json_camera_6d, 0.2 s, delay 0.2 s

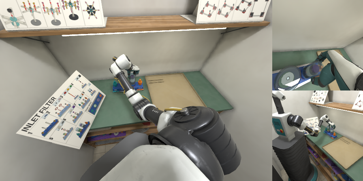R -31 -124 769, -2 63 77, 59 -61 52, 50, tips 14 13 124, 24 79 125, 7 78 125, -10 42 56, -22 42 51. Base. Head -38 50. Camera 669, 1 -63 -77
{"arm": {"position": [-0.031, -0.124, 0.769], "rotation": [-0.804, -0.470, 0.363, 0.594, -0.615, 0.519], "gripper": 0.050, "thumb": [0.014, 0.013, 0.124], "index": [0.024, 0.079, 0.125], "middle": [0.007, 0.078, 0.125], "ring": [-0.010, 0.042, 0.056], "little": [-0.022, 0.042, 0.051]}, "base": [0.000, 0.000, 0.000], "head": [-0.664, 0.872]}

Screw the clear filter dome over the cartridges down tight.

{"arm": {"position": [-0.031, -0.125, 0.769], "rotation": [-0.427, -0.701, 0.571, 0.904, -0.325, 0.277], "gripper": 0.036, "thumb": [0.016, 0.027, 0.123], "index": [0.024, 0.074, 0.124], "middle": [0.006, 0.072, 0.123], "ring": [-0.011, 0.043, 0.056], "little": [-0.021, 0.041, 0.051]}, "base": [0.000, 0.000, 0.000], "head": [-0.664, 0.872]}
